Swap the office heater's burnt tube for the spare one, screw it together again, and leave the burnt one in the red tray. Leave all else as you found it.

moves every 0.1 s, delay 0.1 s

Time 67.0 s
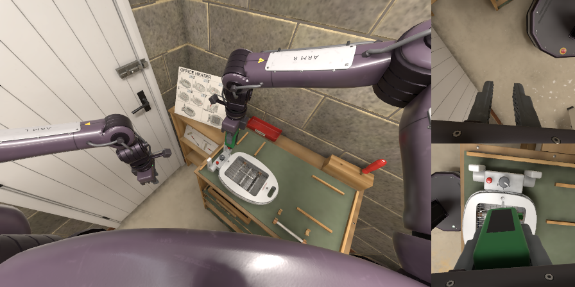C554 R515618344500600500548500588042e571524300 L437648313500600500528500404024e378549279 E505554

hold
R502498499
hold
hold
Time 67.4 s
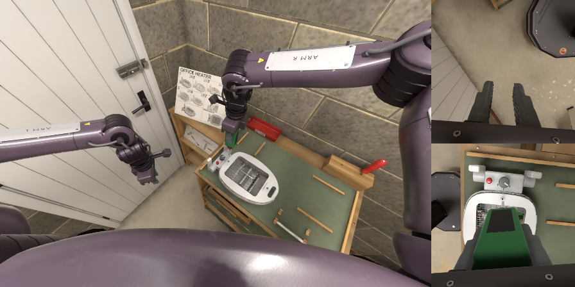C554 R515619344500600500548500588042e571524300 L437648313500600500528500404024e378549279 E505554

R502498498
hold
R501502498
R500510498
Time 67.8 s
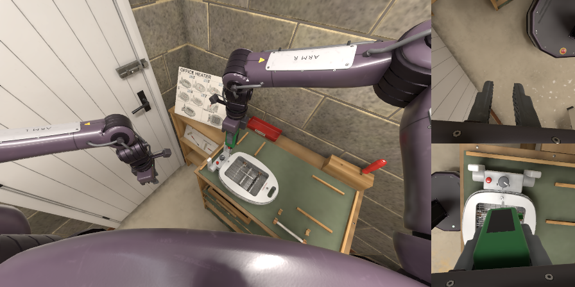C554 R516618344500600500548500588042e572524300 L437648313500600500528500404024e378549279 E505554

R501515497
R501516497
R501513498500500501500e496507503
R500509498e496504502
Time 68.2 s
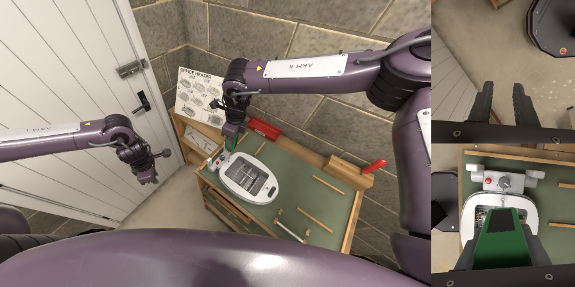C554 R516625343500600500548500588042e571528301 L437648313500600500528500404024e378549279 E505554

R501507498
R501506498
R500505498
hold
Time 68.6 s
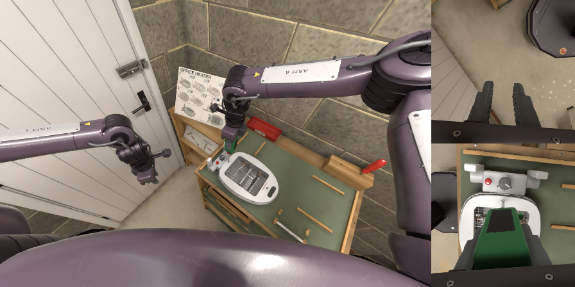C554 R515628344500600500548500588042e570529302 L436648313500600500528500404024e378549279 E505554

R501505499
hold
hold
hold
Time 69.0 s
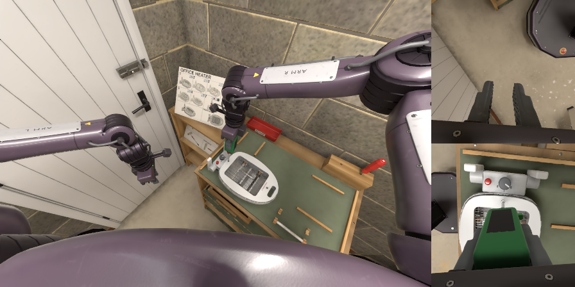C554 R515628344500600500549500587042e570529303 L437648313500600500528500404024e378549280 E505554

hold
R501500498
R501496498
R501488499
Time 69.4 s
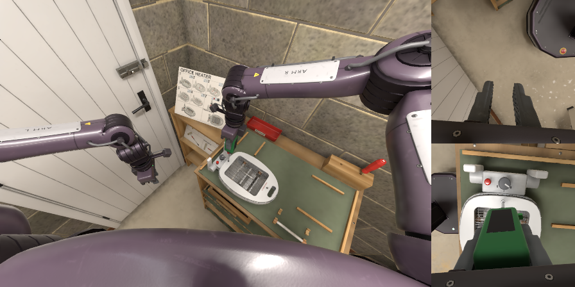C554 R515628344500600500550500587042e571529302 L437648313500600500528500404024e378549280 E505554

R503479498
R509474492
R517475484
R529486474
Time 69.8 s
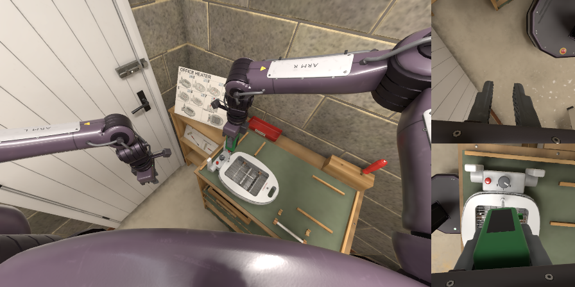C554 R517622342499600500549501587042e574526299 L436648313500600500528500404024e378549278 E505554

R538495469e538493482
R543499466e541495478
R543498466e540498476
R542498466e538500473
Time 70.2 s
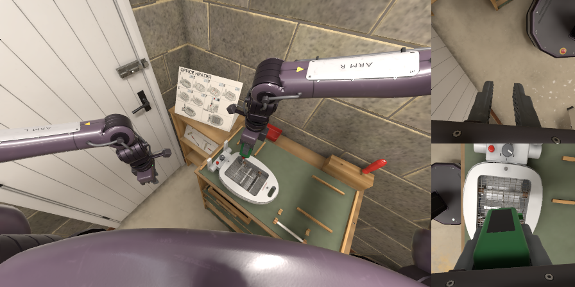C554 R532619330499600500548500588042e591522292 L437648313500600500528500404024e378549279 E505554

R540498465e536502470
R537498467e533504469
R534498470e529504469
R526498478e521505476
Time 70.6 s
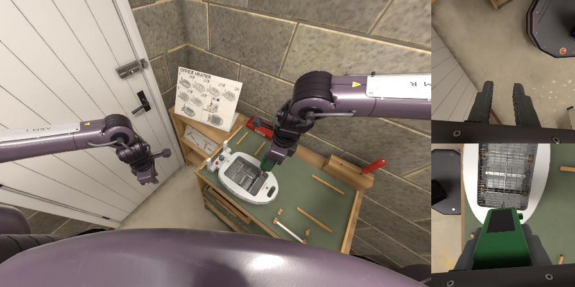C554 R549619315499600500548500588042e608523278 L436648313500600500528500404024e378549279 E505554

R516498486
R508499493
hold
hold
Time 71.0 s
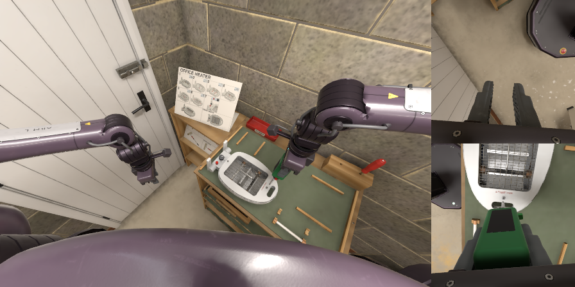C554 R557619309499600500548500588042e615525270 L436648313500600500528500404024e378549280 E505554

hold
hold
hold
R500506499
